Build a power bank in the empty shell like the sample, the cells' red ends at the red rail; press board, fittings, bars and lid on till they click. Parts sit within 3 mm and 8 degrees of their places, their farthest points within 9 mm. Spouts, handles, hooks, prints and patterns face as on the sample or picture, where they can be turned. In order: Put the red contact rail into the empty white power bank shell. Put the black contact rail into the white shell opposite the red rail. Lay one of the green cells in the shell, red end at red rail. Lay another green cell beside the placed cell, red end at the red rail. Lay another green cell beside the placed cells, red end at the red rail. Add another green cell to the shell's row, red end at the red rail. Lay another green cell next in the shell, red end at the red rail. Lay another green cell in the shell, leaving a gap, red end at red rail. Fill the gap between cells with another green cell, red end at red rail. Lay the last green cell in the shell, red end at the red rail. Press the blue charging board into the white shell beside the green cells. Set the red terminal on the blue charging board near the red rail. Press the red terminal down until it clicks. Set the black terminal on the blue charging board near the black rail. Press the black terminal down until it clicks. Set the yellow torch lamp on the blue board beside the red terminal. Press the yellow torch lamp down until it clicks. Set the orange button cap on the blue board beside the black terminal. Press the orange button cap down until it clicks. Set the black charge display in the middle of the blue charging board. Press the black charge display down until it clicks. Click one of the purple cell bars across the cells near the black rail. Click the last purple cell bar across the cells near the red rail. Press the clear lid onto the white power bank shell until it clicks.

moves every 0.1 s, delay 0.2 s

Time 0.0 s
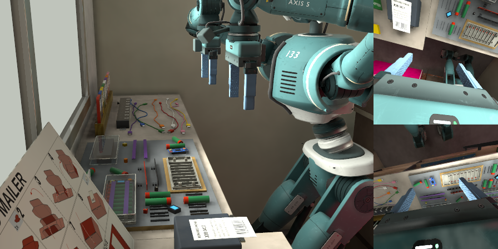C516 R517560577499600500515500401110e511523649 L531555478500600500483500599110e603512462

hold
B501502500
B503507499
B506515497
B508522496
B510528495
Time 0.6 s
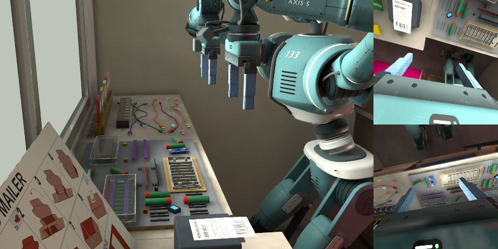C516 R517559575499600499515499401110e511523648 L530555477500600500484500599110e602512461

B512531494
B513533494
B513534494
B512532494
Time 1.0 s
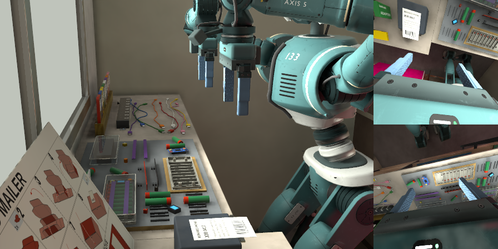C516 R514559564499600499514500401110e509523638 L526555465500600500485500599110e598512449

B511528495
B509523496
B506517497
B503509498
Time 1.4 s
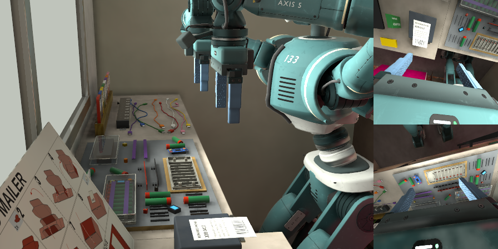C516 R511560551499600500512500401110e507523625 L521556452501600500487500599110e593512435

hold
hold
hold
hold
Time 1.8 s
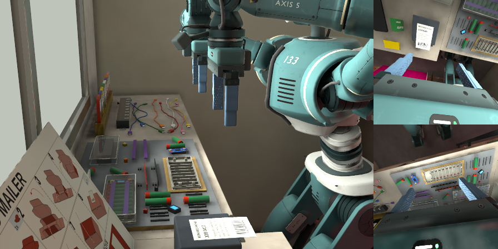C516 R510560548499600500512500401110e507523621 L520555449501600500487500599110e591512430

hold
hold
R494509498500507500460
R486519494500516500460
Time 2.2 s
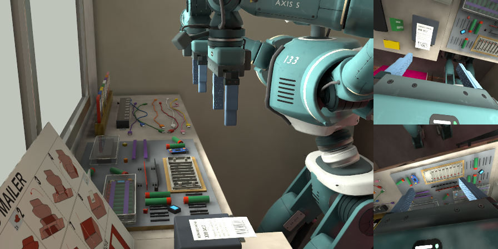C516 R510560549499600500512500401110e507523621 L520555450501600500487500599110e591512431

R477530490500526500460
R472537488500533500460
R469541488500536500460
R469542488500537500460
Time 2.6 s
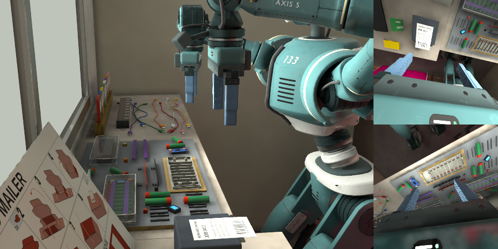C516 R503569546500600500484500401083e505526620 L520555450500600500487500599110e591512431

R469542487500537501460
R469542487500537501460
R469541487500537501460e496516482
R469541487499536500468e497516481
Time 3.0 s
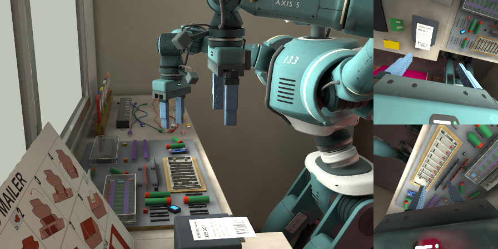C516 R491584541500600500440500420052e503533614 L520555450500600500487500599110e591512431

R470543487499534501500e497521479
R473543488500532501500
R480535491500524500500
R487525494499515500500
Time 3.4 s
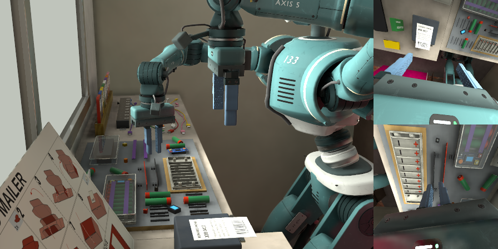C516 R478602535500600500408500461016e501541606 L520555450500600500487500599110e591512431

R494513498500507501500
R498504499
hold
R500499500499500500500
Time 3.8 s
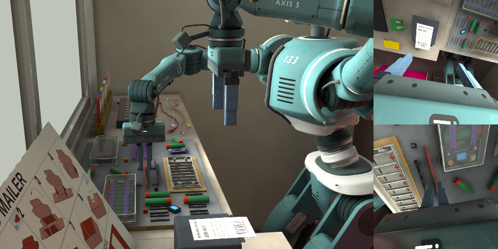C516 R472613532500600500401500486011e501548600 L520555450501600500487500599110e591512431

hold
hold
R501505499
R501509499
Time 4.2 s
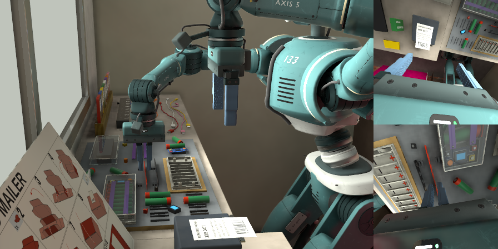C516 R472613532500600499401500486011e501548600 L520555450501600500487500599110e591512431

R501509499
R500506499
hold
hold
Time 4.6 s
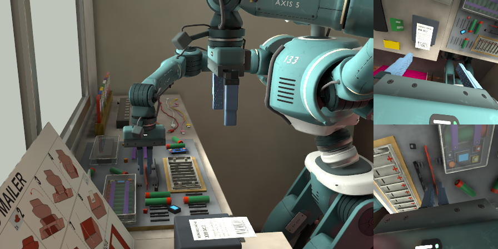C516 R472616532500600499401500486011e501549600 L520555450501600500487500599110e591512431

hold
R500500500500500500489
hold
hold
hold
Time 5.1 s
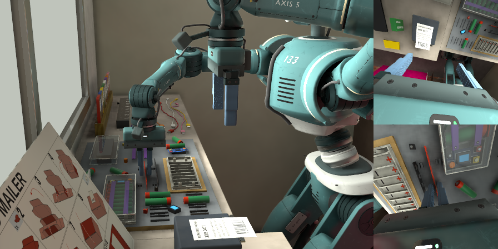C516 R472617532500600499401500486006e501550600 L520555450500600500487500599110e591512431

R500496500
R500489500
R505483501500501500500
R515481501
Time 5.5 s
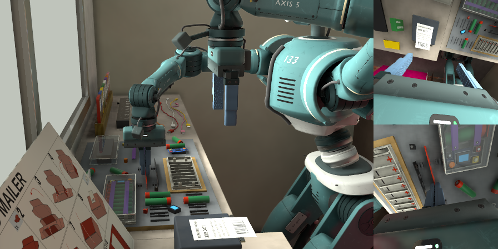C516 R472616532500600499401500486001e501550600 L520555450501600500487500599110e591512431

R527486502500501500500
R537496502500501500500
R536503502500502500500
R527505502
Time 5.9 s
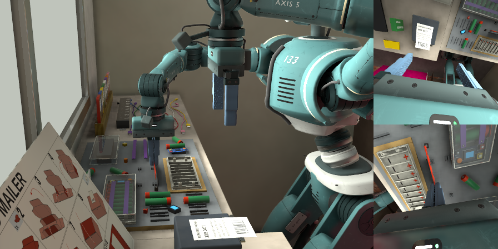C516 R480609532500600499401499487001e501545603 L520555450501600500487500599110e591512431

R515504501
hold
R501501500
hold
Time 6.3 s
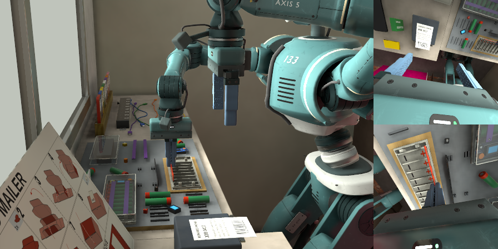C516 R490611533499600499401499489001e501544606 L520555450501600500487500599110e591512431

hold
R500505500
R500509500
R500509500
R500507500
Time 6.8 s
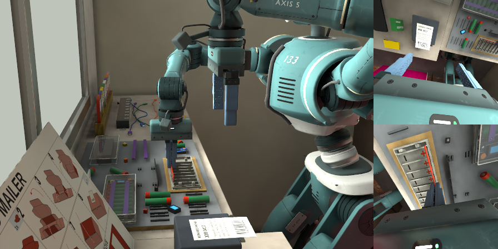C516 R490612533500600499401500489001e501545606 L520555450500600500487500599110e591512431

R500506500
R500507500
R500507500
R500507500
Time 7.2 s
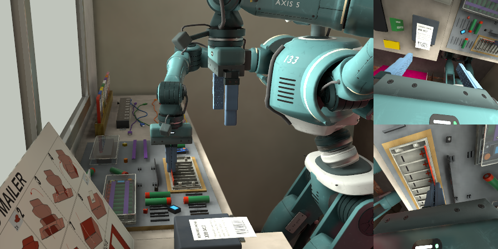C516 R490615533500600499401499489001e501546606 L520555450500600500487500599110e591512431

R500503500
R500500500
hold
hold
hold
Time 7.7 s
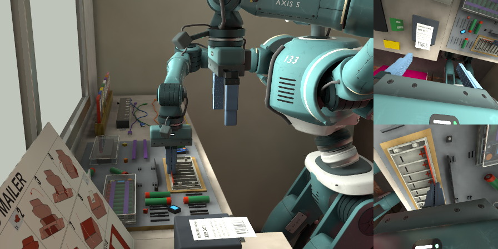C516 R490616533500600499401500489001e501547606 L520555450500600500487500599110e591512431

R500500500500500500510
hold
hold
hold
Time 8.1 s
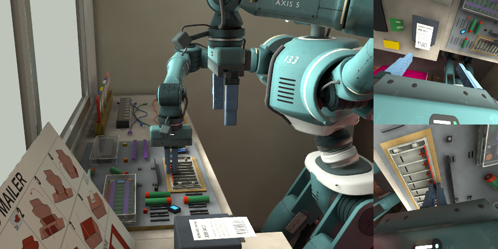C516 R490616533500600499401500489010e501547606 L520555450500600500487500599110e591512431

R500497500
R500492500
R497489502
R491488504
R483491508
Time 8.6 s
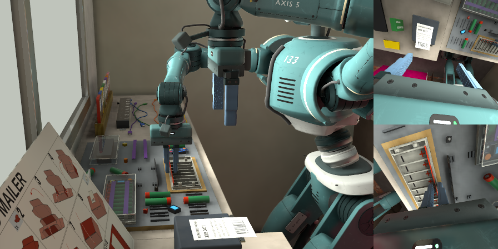C516 R490615533500600499401500489011e501546606 L520555450501600500487500599110e591512431

R477497511500499500500
R478502511
R484504508500499500500
R492503504
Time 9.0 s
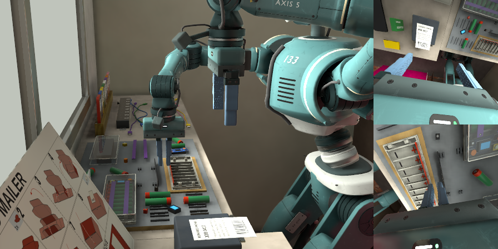C516 R484611536500600499401499488011e501545608 L520555450500600500487500599110e591512431

R497502501
hold
hold
hold
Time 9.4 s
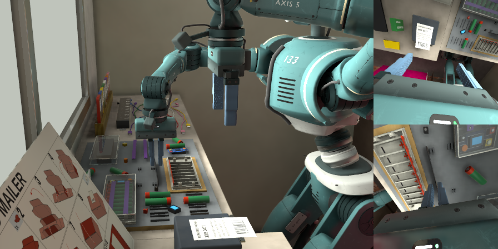C516 R479612538500600499401500487011e501546609 L520555450500600500487500599110e591512431

R500505500
R500511500
R500512500
R500508500
R500504500
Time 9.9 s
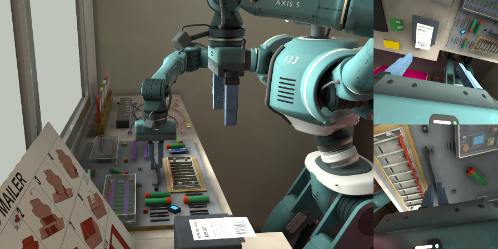C516 R479615538500600499401499487011e500547609 L520555450500600500487500599110e591512431

hold
hold
hold
R500500500501500500489
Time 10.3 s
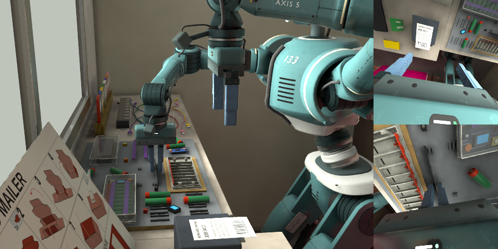C516 R479617538500600499401499487011e500549609 L520555450500600500487500599110e591512431

hold
R500500500500500500500
hold
R500495500
R500487500
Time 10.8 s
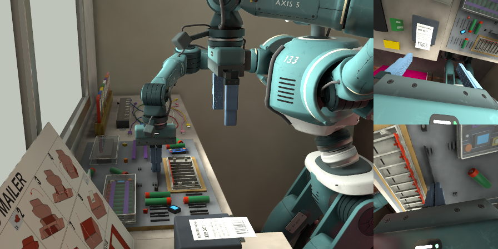C516 R479617538500600500401500487001e500548608 L520555450500600500487500599110e591512431

R505480499
R514478498e501485502
R527483496e502483504
R539492495500501500500e501490501
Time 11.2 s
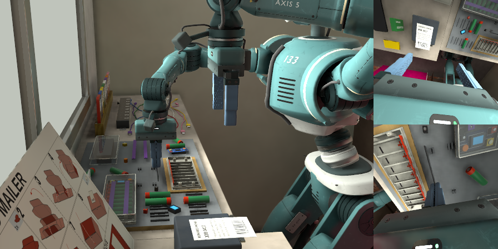C516 R480612538500600500401500487001e501546609 L520555450501600500487500599110e591512431

R545500495e501494501
R544505495
R537508496
R526508497
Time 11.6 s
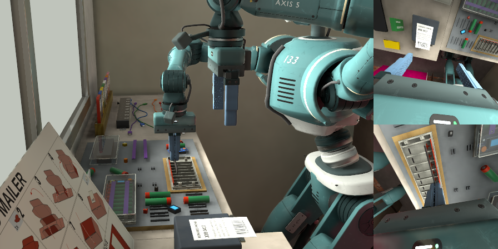C516 R492608537499600500401499488001e501541610 L520555450501600500487500599110e591512431

R515506498500501499500
R506503499
hold
hold
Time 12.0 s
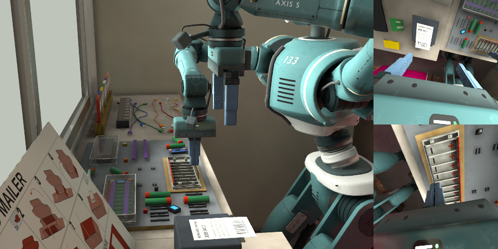C516 R506611535499600500401499488001e501541608 L520555450501600500487500599110e591512431

R499503500
R499505501
R500506501
R500506500
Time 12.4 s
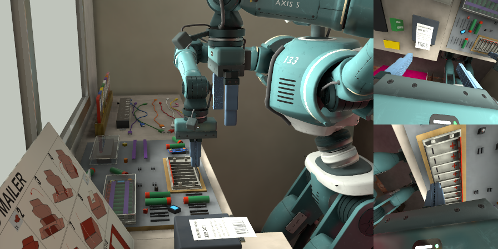C516 R506612535500600500401500489001e501542608 L520555450500600500487500599110e591512431

R500506500
R500506500
R500506500
R500507500
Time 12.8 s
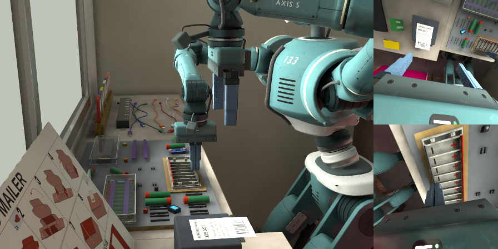C516 R506614535500600500401500489001e501543608 L520555450500600500487500599110e591512431

R500507500
R500506500
R500502500
R500500500
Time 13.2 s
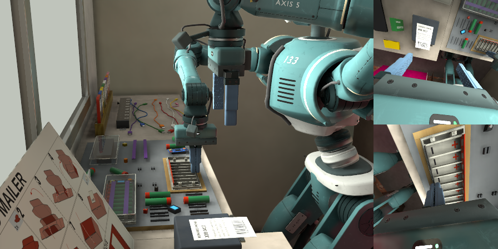C516 R506616535500600500401500489001e501544608 L520555450500600500487500599110e591512431

hold
hold
R500500500500500500540
R500500500500500500540
R500500500500500500540
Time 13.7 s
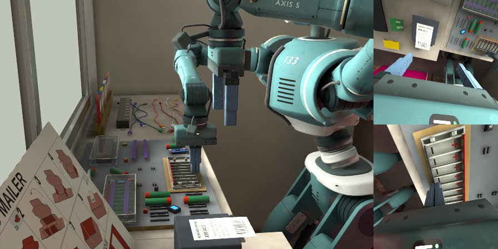C516 R506616535500600500401500489001e501544608 L520555450501600500487500599110e591513431

R500500500500500500540
R500500500500500500540
R500500500500500500540
R500500500500500500536
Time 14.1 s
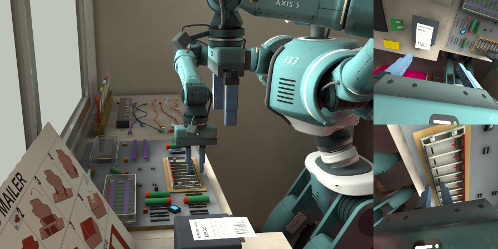C516 R506616535500600500401500489028e501544608 L520555450500600500487500599110e591512431

hold
hold
hold
R500498500
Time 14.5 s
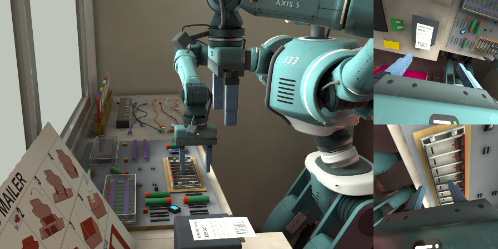C516 R506616535500600500401500489064e501544608 L520555450500600500487500599110e591512431

R500493500
R499486502
R497483512
R494484525500499500500
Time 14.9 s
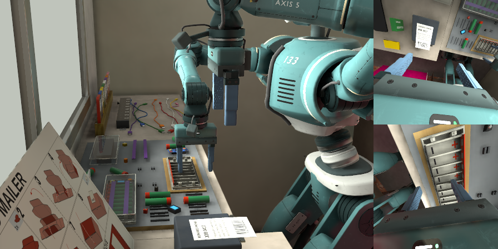C516 R506615535500600500401500489073e501544608 L520555450501600500487500599110e591512431

R489490541
R486497552500498500500
R484500558500498500500
R485500559500498500500
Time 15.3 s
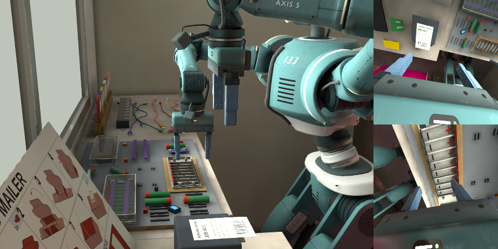C516 R504609545499600500401499488073e502540619 L520555449500600500487500599110e591512431

R485500559500498500500e521499554
R485501558501498500500
R485504556
R487507551501499500500
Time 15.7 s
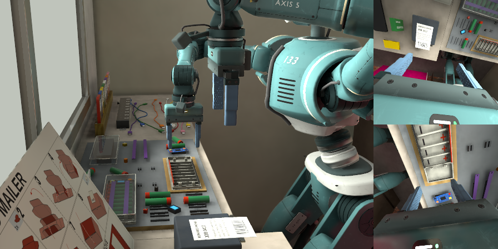C516 R497609570499600499401499485073e508541643 L520555450500600500487500599110e591512431

R491509538
R494508524500499500500
R497505511
hold
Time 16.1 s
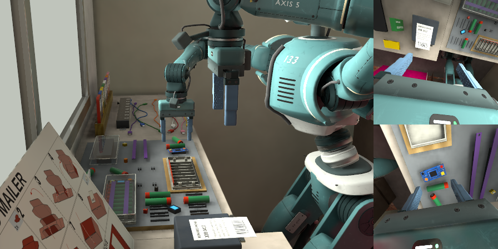C516 R491611590499600499401499483073e518543659 L520555450500600500487500599110e591512431

R500500500
hold
R500500500
R500504499
R500508499
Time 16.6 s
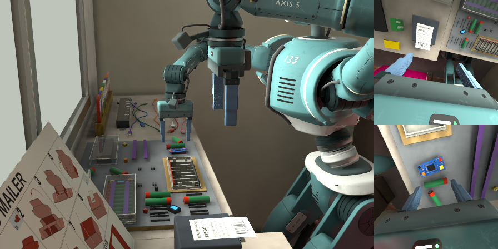C516 R491613593499600499401499483073e519544661 L520555450500600500487500599110e591512431

R499509499
R500506500
R500503500
hold
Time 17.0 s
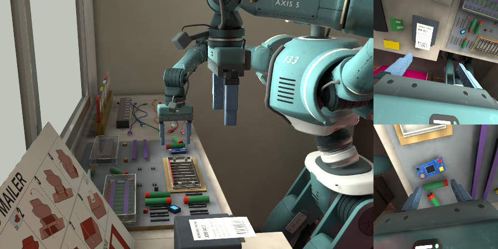C516 R490615593499600499401499483073e519545661 L520555450501600500487500599110e591512431

R500500500
hold
R500500500500500500460
R500500500500500500460
R500500500500500500460
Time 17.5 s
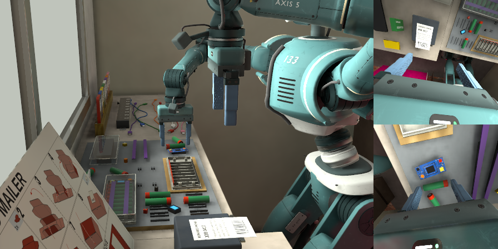C516 R490616593499600499401499483073e519545661 L520555450500600500487500599110e591512431

R500500500500500500460
R500498500500500500490
R500490500500500500490
R500480498500500500490
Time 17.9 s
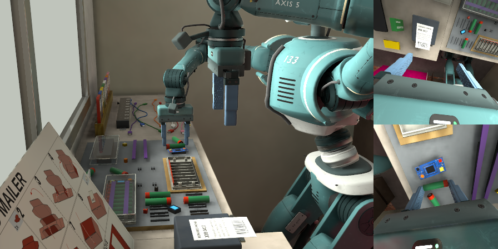C516 R490616593499600499401499483062e519545661 L520555450500600500487500599110e591512431

R501475489e496486492
R502476476
R504486461501501500500
R505495451
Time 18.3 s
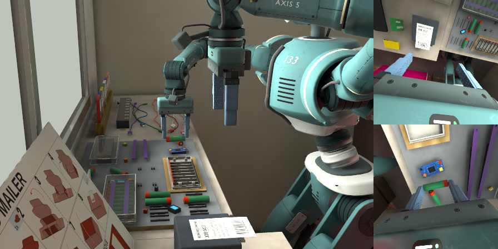C516 R491608590499600499402499483062e519542660 L520555450501600500487500599110e591512431

R506500446500501500500
R507500445499502500500e478496454
R507500445e481496451
R506500445499501500500e485497450
